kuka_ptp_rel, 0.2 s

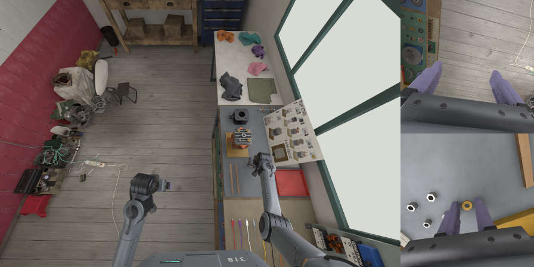R joints 3 4 18 63 -7 -67 5, 388 -378 25, 0 0 -100, 30 95 0, 31. L joints -29 7 -11 135 1 -105 12, 251 200 288, 0 0 -100, 0 100 0, 94. Torso joints 779. Base. Head -2 66. Camera 219 -2 1009, 40 -1 -92, -3 -100 0

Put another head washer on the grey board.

R: PTP_REL {A1 -1.68, A2 -1.05, A3 0.72, A4 6.80, A5 -0.27, A6 -4.97, A7 0.64}
